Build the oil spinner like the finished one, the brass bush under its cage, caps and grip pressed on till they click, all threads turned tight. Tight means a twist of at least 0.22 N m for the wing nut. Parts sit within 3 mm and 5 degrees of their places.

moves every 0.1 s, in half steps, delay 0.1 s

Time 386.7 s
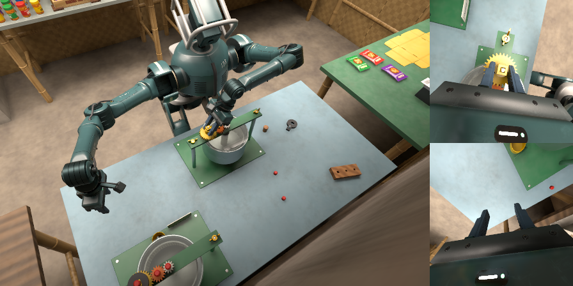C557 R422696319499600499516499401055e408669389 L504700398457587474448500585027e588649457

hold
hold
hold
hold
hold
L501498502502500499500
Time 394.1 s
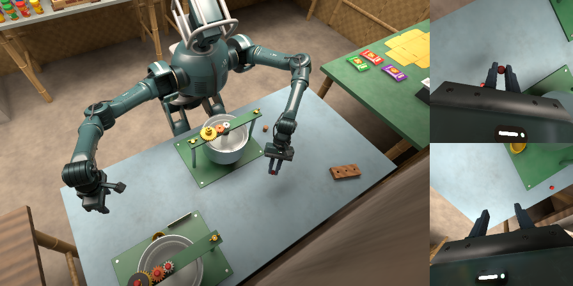C557 R422696319499600499516499401055e408669389 L573725367490586450402500519017e603664462

L416434570503504500500
L414432572503506500500e485436533
L414432569500506500500e482438532
L416434568500506500500e480444529
L419434568e477448529
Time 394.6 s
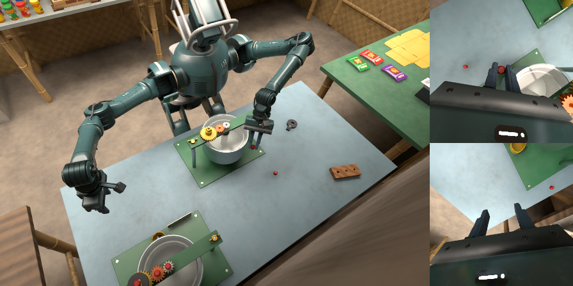C557 R422696319499600499516499401055e408669389 L550707387488586451403500523017e601646472

L420438564501504502500e474454526
L427444559501506502500e473460521
L436452554
L444464545501504502500
L452478539
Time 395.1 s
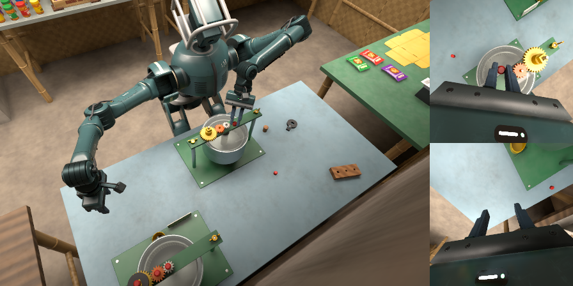C557 R422696319499600499516499401055e408669389 L530692404486587452404500527017e594633479

L467506526
L483526514500502500500
L494530505
L498520501
L498510501
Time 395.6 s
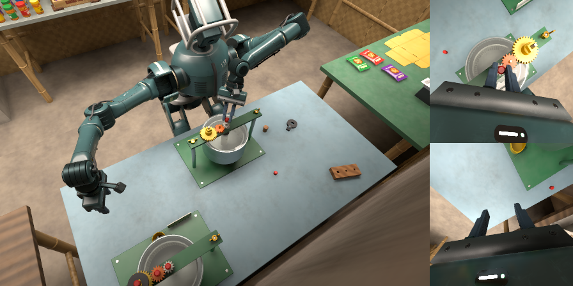C557 R422696319499600499516499401055e408669389 L524695409485587452404499528017e591631479

hold
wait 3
L502502499
L502508499
L502512499
L501512502499500498500
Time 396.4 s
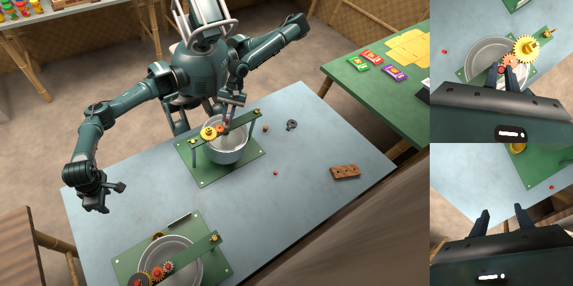C557 R422696319499600499516499401055e408669389 L524696409485587452404499528017e591631479

L501510502
L500510500
L500512500
L500510500
L500510500
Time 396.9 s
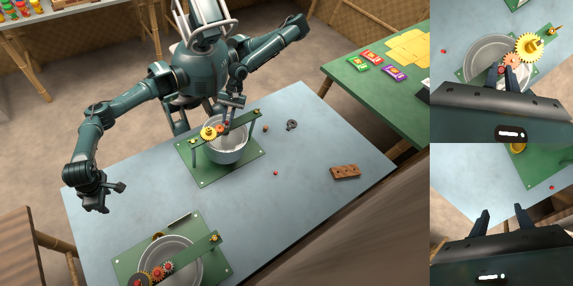C557 R422696319499600499516499401055e408669389 L525700409486587452404500528017e591631478

L500512500
L500512500
L500516500e495498497
L501520502e493498495
L501524502
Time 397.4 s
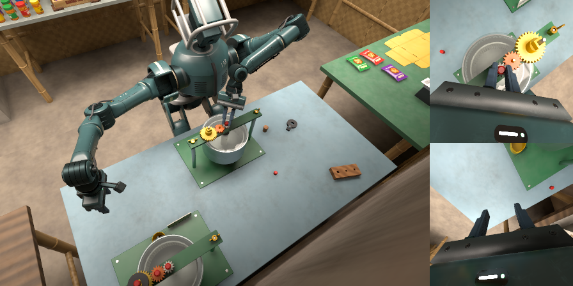C557 R422696319499600499516499401055e408669389 L525701409486586451404500528017e590631478

L501530502
L501534502
L501536502
L501538502
L501542502
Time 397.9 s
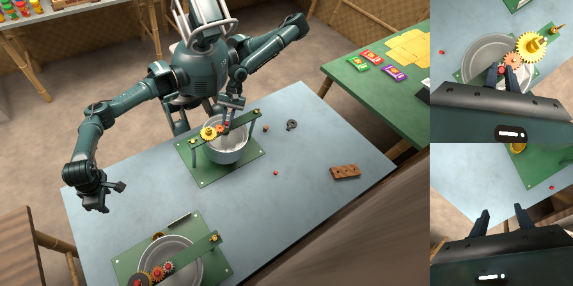C557 R422696320499600498516499401055e408669389 L524702409485585449404500528017e590631478

L500502497500500500500
hold
hold
R500498500
hold
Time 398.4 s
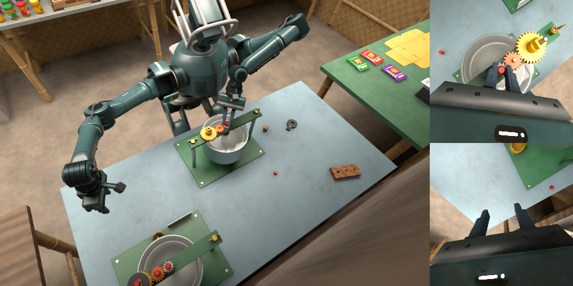C557 R422696319499600499516499401055e408669389 L525702409485585449404500528017e590631478

hold
L500500500
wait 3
L500500500500500500512
hold
hold
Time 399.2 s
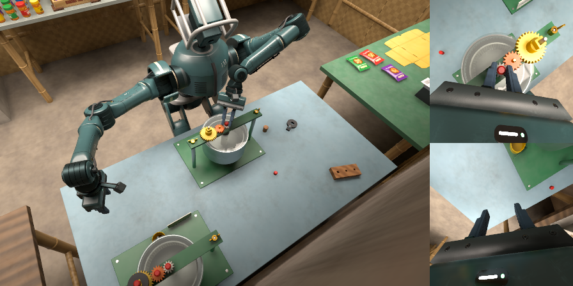C557 R422696319499600499516499401055e408669389 L524702409485585449404500528024e590631478

hold
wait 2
L502478499
L507456497502500499500
L534454485509498498500
L568466473516496497503
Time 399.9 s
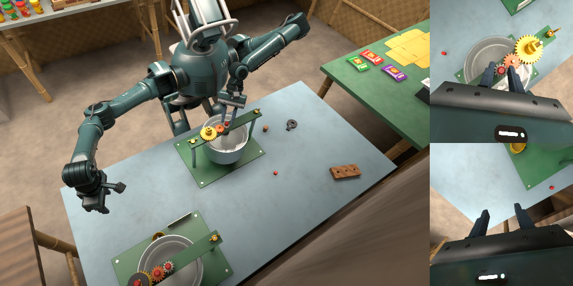C557 R422696319499600499516499401055e408669389 L525697408486585450404500528029e591631480

L592502462520494497500
L604538457523494494500
L607552455525494493500
L610554455523492494500
L610554455523492494500
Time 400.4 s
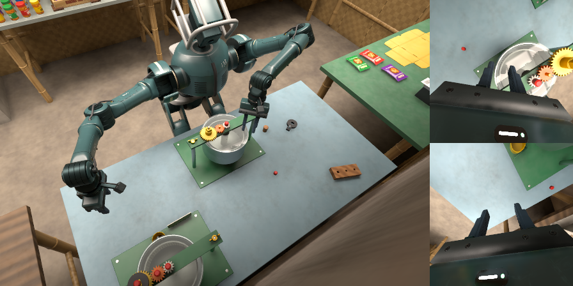C557 R422696319499600499516499401055e408669389 L550699398491594467403499524032e600641476

L610552455523492494503
L606554456523494494500
L601558457523494494500
L585570462519494495500
L564582471515496496500e484552454
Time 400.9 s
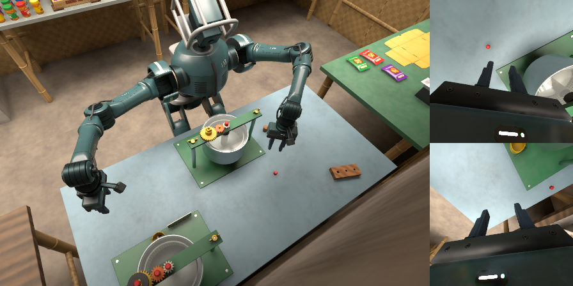C557 R422696319499600499516499401055e408669389 L579714385496599489401498517035e600655464

L539590481509498498500e488548466
L520592487503498497500
L507590492
L499586496
L497582497
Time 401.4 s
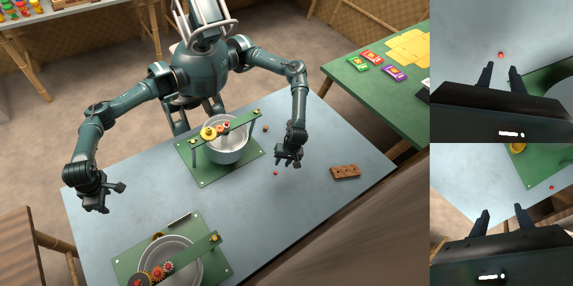C557 R422696319499600499516499401055e408669389 L590739380498600497401499514035e598669455

L499572498
L499550498
L499532498
L500516500
hold
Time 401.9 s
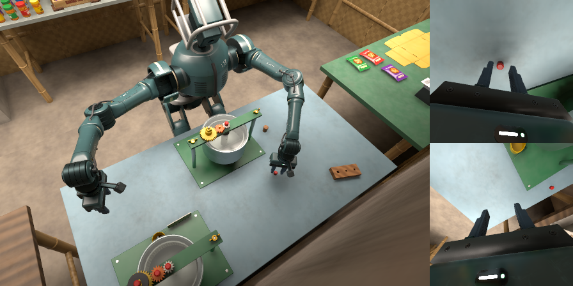C557 R422696319499600499516499401055e408669389 L589756380499600496401499514035e598678453

hold
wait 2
L501506507503500500500
L503516513507502499492
L502524512
L501526504
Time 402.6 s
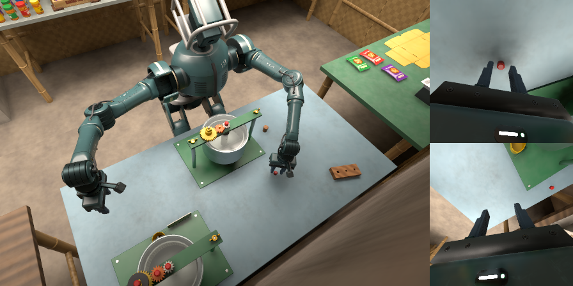C557 R422696319499600499516499401055e408669389 L590758381499600499401499515032e598679453

L500518500
L500510500
L500504500
hold
L499500498500500500473
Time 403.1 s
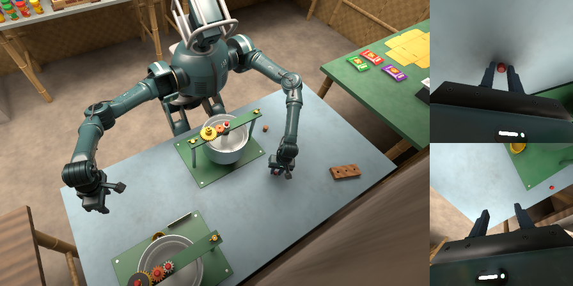C557 R422696319499600499516499401055e408669389 L590762382499600500401499515027e597681452

hold
L500500500
hold
hold
hold
L500478500
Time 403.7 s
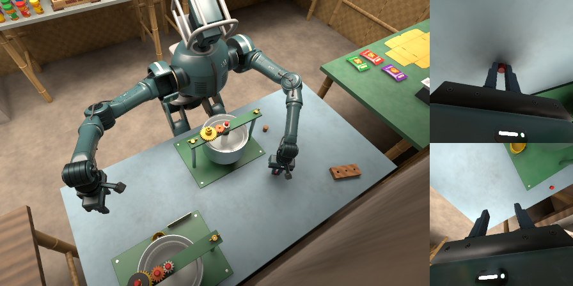C557 R422696319499600499516499401055e408669389 L590762382499600500401499515017e597681452

L500450500
L500418500
L500392503
L495378504e498432517
L487378506e493432516
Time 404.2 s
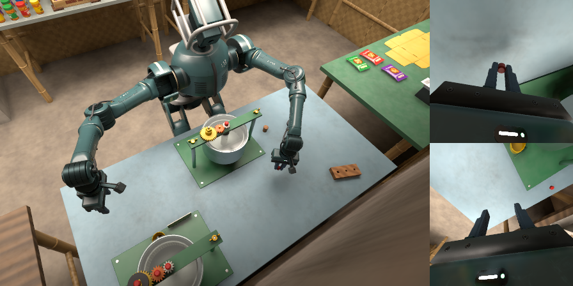C557 R422696319499600499516499401055e408669389 L590745382499600499401499515017e599672455

L463384512500502500500e491434518
L438396519e487438518
L416414526500504500500e483442517
L400430532501506502500
L393440532501506502500
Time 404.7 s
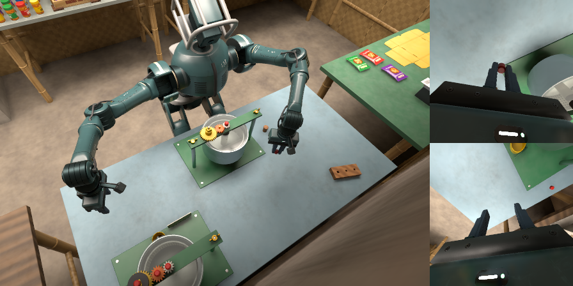C557 R422696319499600499516499401055e408669389 L577715387499600499401499517017e596654460

L391444534500506500500
L391444534500506500500
L393444532500506500500
L394446531500506503500
L399450530500506503500e450462499
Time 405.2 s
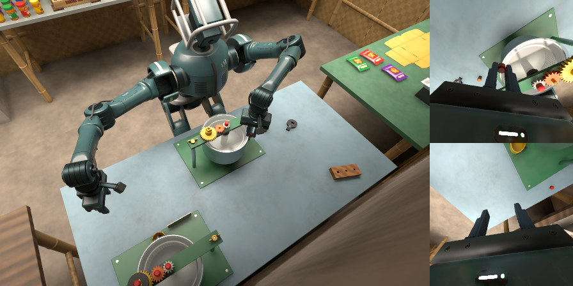C557 R422696319499600499516499401055e408669389 L546699397500600499403500523017e586642461

L406452530
L413460526500504500500
L429484521500504500500
L444508517500504500500
L465528510
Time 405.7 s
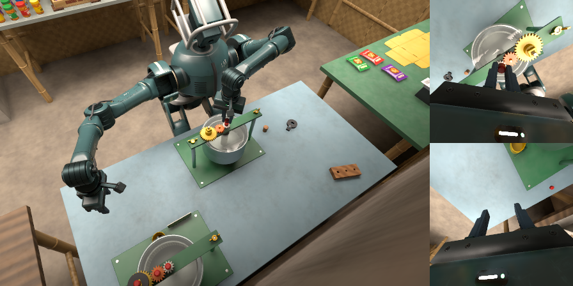C557 R422696319499600499516499401055e408669389 L522689405499600499404500527017e574634460

L485536504
L496532501
L497522500
L500510500
hold
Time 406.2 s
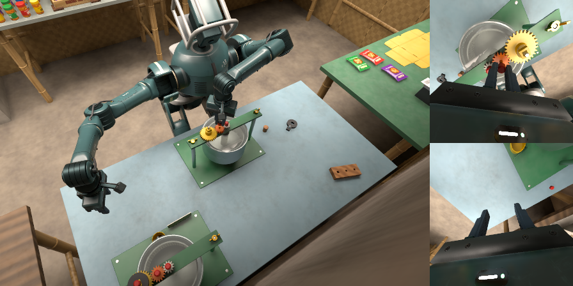C557 R422696319499600499516499401055e408669389 L517696406499600499404499528017e572636458

hold
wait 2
L500502500
L500508500501500502500
L502512499503500500500
L502512499
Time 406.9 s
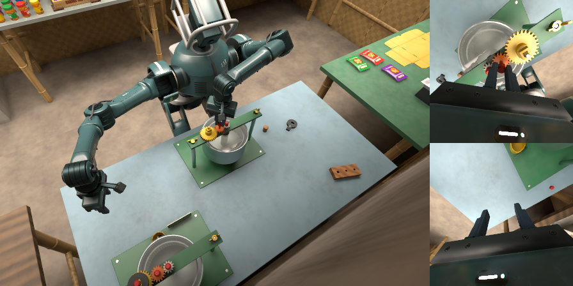C557 R422696319499600499516499401055e408669389 L517697406499600499404499528017e572636458

L500510500502500499500
L500510500
L500512500
L500512500
L500510500
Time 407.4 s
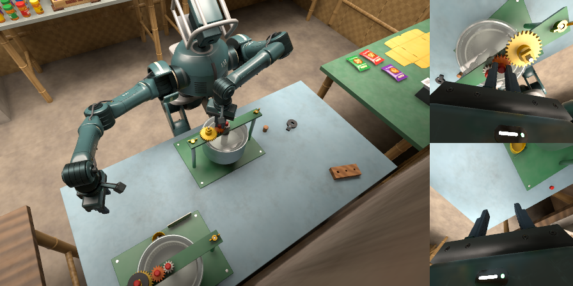C557 R422696319499600499516499401055e408669389 L517700406499600501404499528017e572637457

L500510500
L500512500
L500514500
L500520500
L500524500
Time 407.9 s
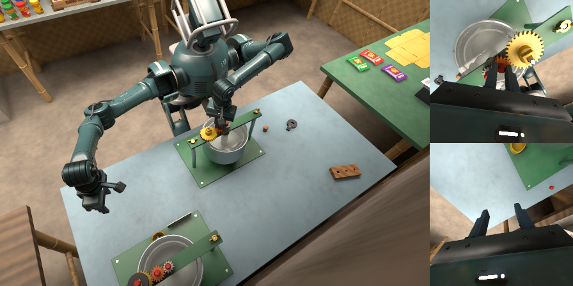C557 R422696319499600499516499401055e408669389 L517702406499600500404499528017e572638456

L500528500
L500534500
L500536500
L500536500
L500538500
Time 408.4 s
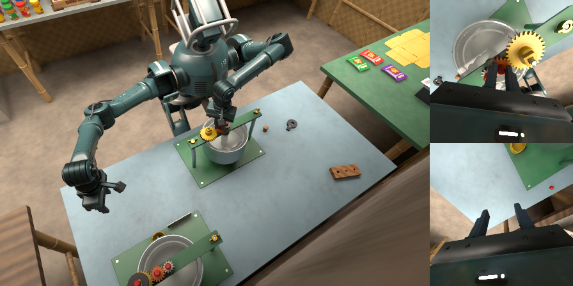C557 R422696320499600498516499401055e408669389 L517703406499600500404499528017e573638456

L500502497500500500500
L502502499503500500500
hold
hold
hold
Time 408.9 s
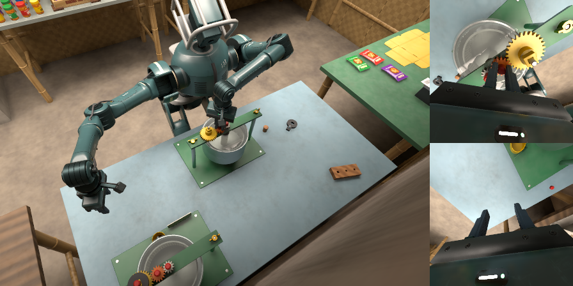C557 R422696319499600499516499401055e408669389 L517703406499600500404498528017e573639456

hold
R500502500 L500502500500500500512
hold
L500502500502502499500
hold
hold
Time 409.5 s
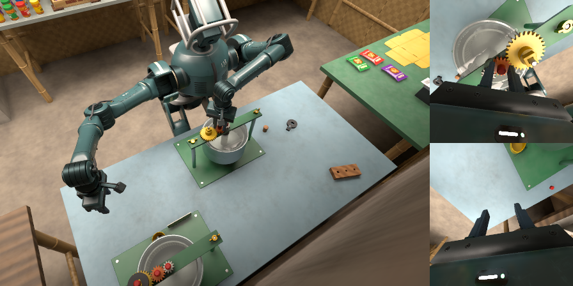C557 R422696319499600499516499401055e408669389 L517703406499600501404499528028e573639456

hold
L501480502
L505458503
L526438513
L551436528
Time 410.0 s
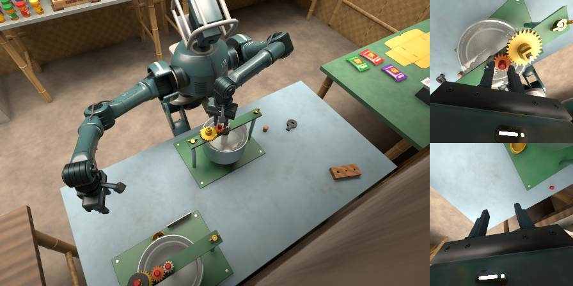C557 R422696319499600499516499401055e408669389 L518697407499600501404499529029e573637457

L581464543
L598500552500500500500
L605518557e587506574
L606520558e581512579
L605520557499500498500e577522579
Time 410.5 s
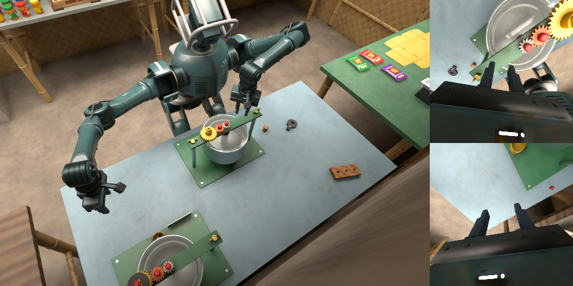C557 R422696319499600499516499401055e408669389 L543693419498600500404498529029e592635473

L608522557e573530585
L608522557e565536587
L606520556e557542587
L606520556e549546589
L604520555e540548588
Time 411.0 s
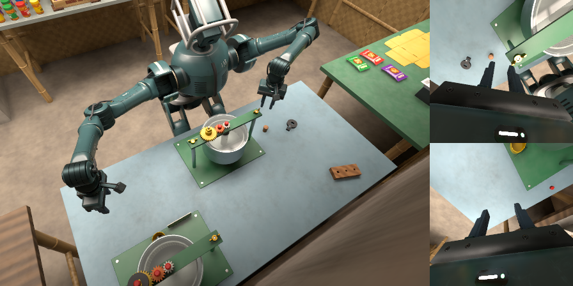C557 R422696319499600499516499401055e408669389 L573698435499600499404499529029e611644497

L599520553e532550582
L590518548e522546572
L567514536
L543506522
L520502509
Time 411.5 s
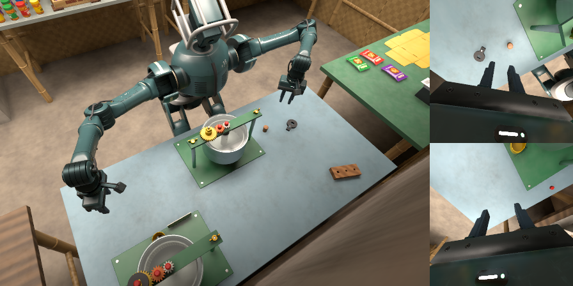C557 R422696319499600499516499401055e408669389 L596703447498600499404499529029e620657518

L507502502
hold
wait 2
B499497502
B498492506
B496487510
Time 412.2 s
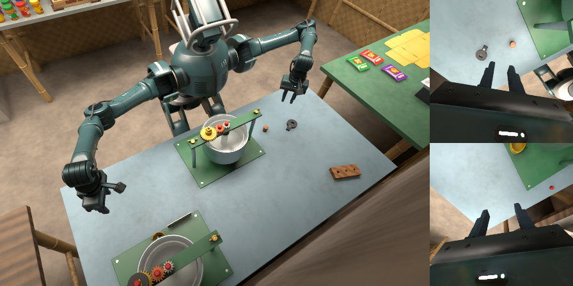C557 R422696319499600499516499401055e408669388 L597703448499600500404499529029e619659520

B495482513
B494477516
B493473519
B492470522
B491467524
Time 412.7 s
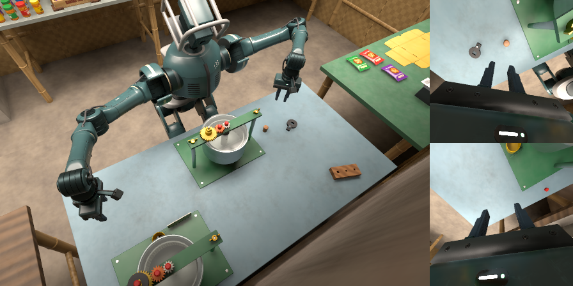C557 R421696312499600499521499402055e403669381 L589703450499600500403499523029e607659523

B491465525
B491465525
B491465525
L500500500 B491465525
B492467524
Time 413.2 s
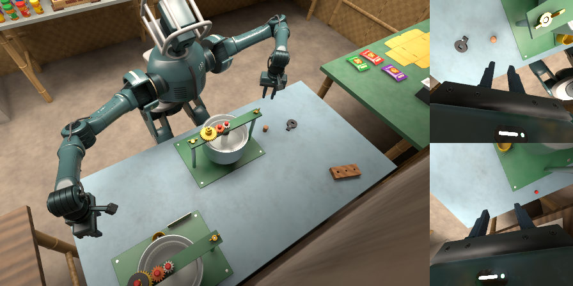C557 R420696300499600499531499405055e396669366 L574703454499600499401499514029e585659528

B492469523
B493473520
B494477517
B495481514
B496486510
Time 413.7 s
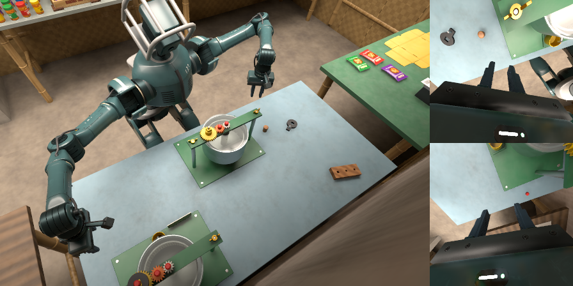C557 R420696289499600498539499408055e390669353 L560703455499600499400499506029e566659530

B497491506
B499496503
hold
hold
hold
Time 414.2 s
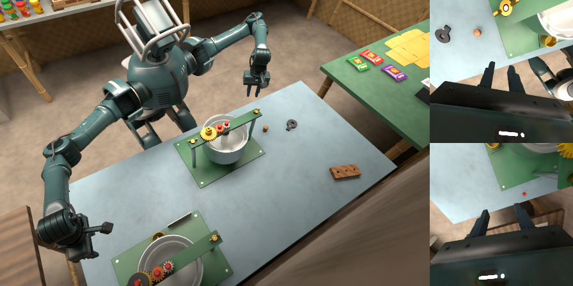C557 R420696286499600498541499409055e389669350 L557703455499600499400499503029e560659530

hold
R501510494500510497500
R500522487502522493497
R498536478504536489500
R500546472504546486497
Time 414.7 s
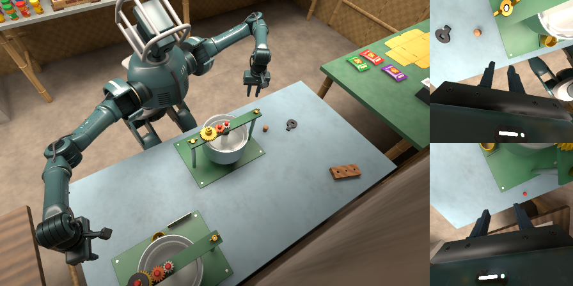C557 R420699284503600499530499405052e389670350 L557703455499600499400499503029e560659530

R499552467503552485500
R500554464500554484500
R500554464497556484500
R498552463497556484495
R497552461495554484500
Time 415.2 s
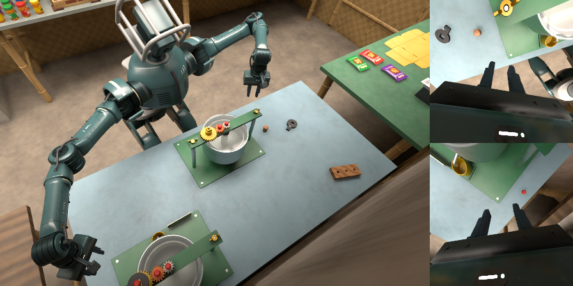C557 R420714275517598495479499402044e390675348 L557703455499600499400499503029e560659530

R497552461493554485500
R496552463493554485500
R496552463492554486495
R494552461488556489500
R494552461488554489500
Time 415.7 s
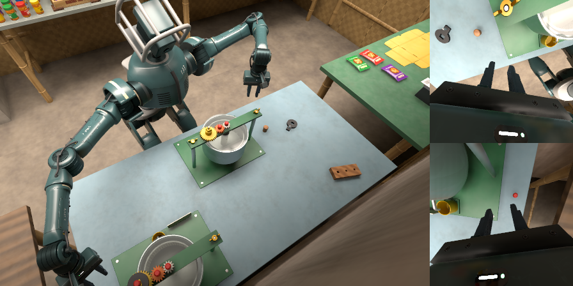C557 R419729264524594478432500426039e386682349 L557703455499600499400499503029e560659530

R494552461487554490500
R493552462485554491496
R491552463484552493500
R491554466486546496500
R494556477490532498500
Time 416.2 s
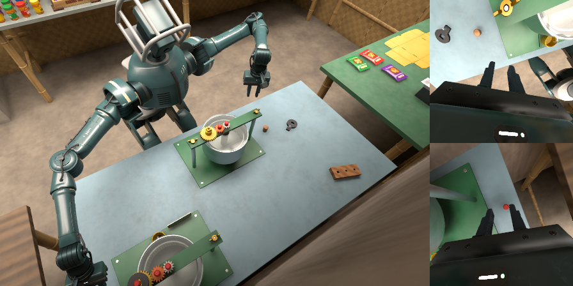C557 R417744254515588455405500468035e384687350 L557703455499600499400499503029e560659530

R496556488494518499500
R496544495499508498500
R499530498
R500514500
R500504500498500501500
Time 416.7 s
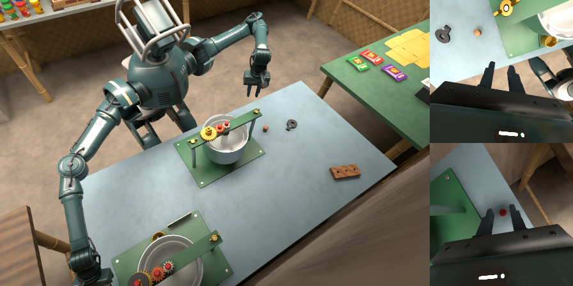C557 R416755251510586451402500480035e388691348 L557703455499600499400499503029e560659530

hold
hold
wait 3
R500508500502500499500
R500518500502502499492
R501526502e509500498
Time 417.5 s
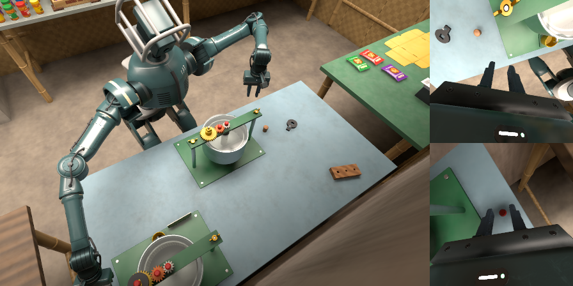C557 R416756251510586450402500480035e388692348 L557703455499600499400499503029e560659530

R500526500e510506497
R500516500e506508498
R500512500e504506499
R500504500e502502499
Re500496500
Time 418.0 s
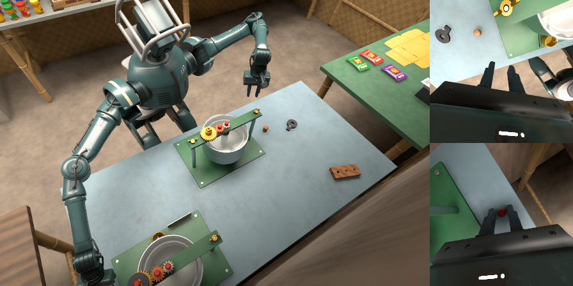C557 R416762251510586450402500481027e390693348 L557703455499600499400499503029e560659530

hold
R500500500500500500473
hold
hold
hold
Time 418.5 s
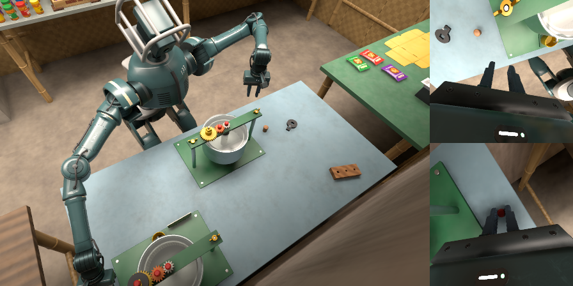C557 R416762251510586450402500481017e390693348 L557703455499600499400499503029e560659530

hold
hold
R500478503
R503454507
R519440531
R536438558
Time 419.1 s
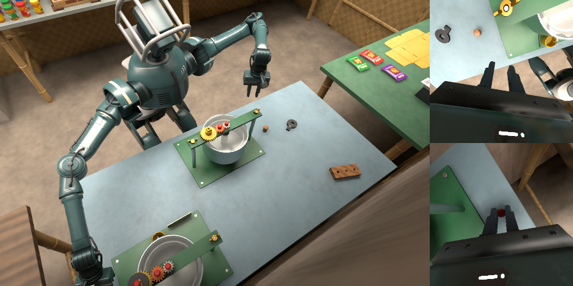C557 R417755253510586450402500481017e388691348 L557703455499600499400499503029e560659530

R548438579500502500500
R557446593
R563448601503504500500
R561450602
R560450600
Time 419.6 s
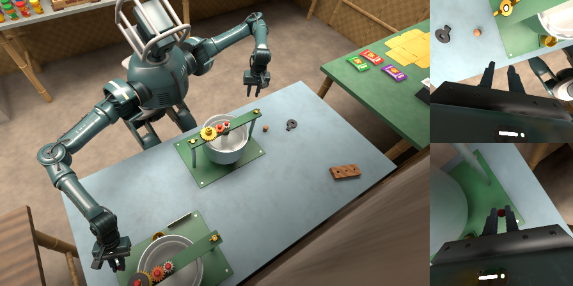C557 R432739277509586450401500483017e373685355 L557703455499600499400499503029e560659530

R562450599500502500500
R563450601500504500500
R564450602
R563452601503502500500
R564450602503502500500e542476479
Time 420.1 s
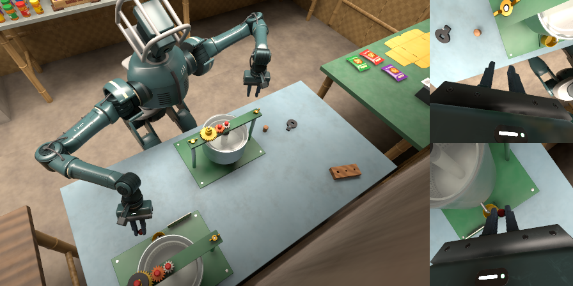C557 R449725304508586450401501486017e372684356 L557703455499600499400499503029e560659530

R563450601503504500500e550470476
R563450601e564466474
R563452601501502502500e571466474
R563450601500502500500e582458478
R564450602
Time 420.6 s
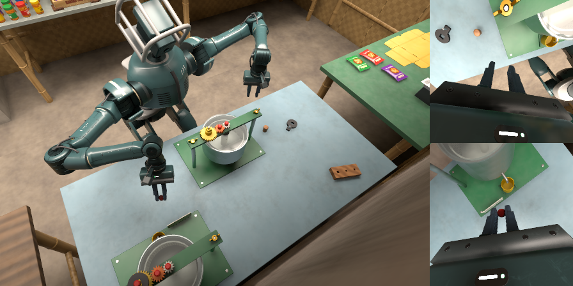C557 R466711332507586450401501489017e386676350 L557703455499600499400499503029e560659530

R563450601503502500500e598446491
R563450601e600418509
R564448602500502500500e593390530
R563448601500504500500e587382551
R561452598e583400559
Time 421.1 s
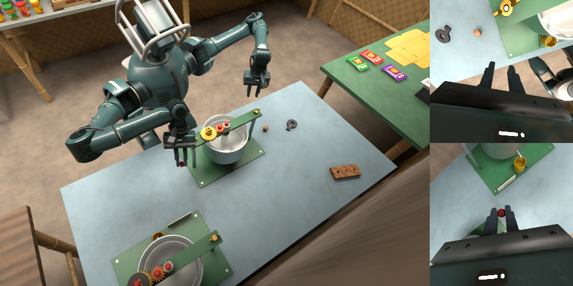C557 R484697360505586449400501491017e412656350 L557703455499600499400499503029e560659530

R561452598502502499500e579416567
R559452596502502499500e577434567
R553454588e569448567
R548460579500502500500e556450570
R543474566e547466562
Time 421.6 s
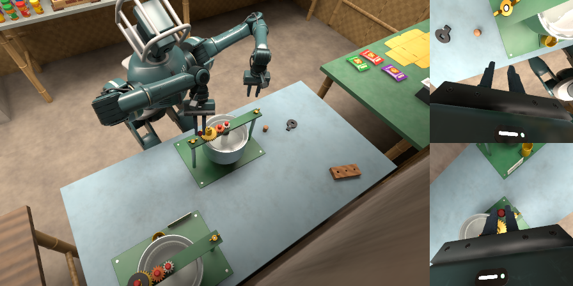C557 R500684386504586450400501493017e434634368 L557703455499600499400499503029e560659530

R536488558502502499500e543482547
R525510541
R513528520
R505532506
R501524502
